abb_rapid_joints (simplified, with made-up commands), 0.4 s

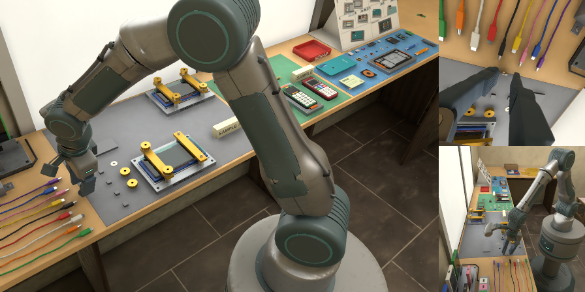R joints -9 26 111 -13 31 130, 578 60 37, 22 -8 -97, 91 -34 24, 26. Torso joints 38. Base. Camera 22 474 760, 30 -67 -68, -88 -47 6
MoveAbsJ [-9.1,26.0,111.3,-12.7,31.1,129.8], v10, fine, tool0;
g_MoveTo 25.6;
Set_torso [37.6];
Set_base [0.0,0.0,0.0];

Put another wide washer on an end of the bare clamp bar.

MoveAbsJ [-9.8,26.1,111.4,-15.7,31.2,136.2], v30, fine, tool0;
